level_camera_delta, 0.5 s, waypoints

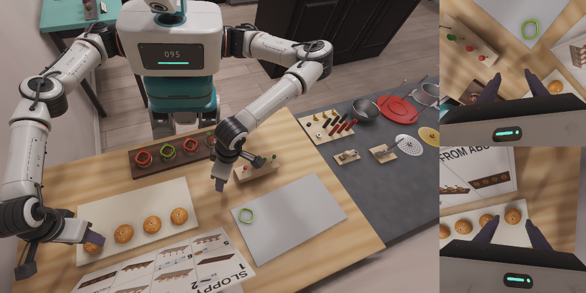R -347 671 101, 0 100 0, -100 0 4, 74. L 46 654 295, 0 100 1, -34 1 -94, 67. Base. Camera 736, 4 84 54, 100 -5 0

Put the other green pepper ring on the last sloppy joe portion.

R500500500 L581523396500493500500 B500500500
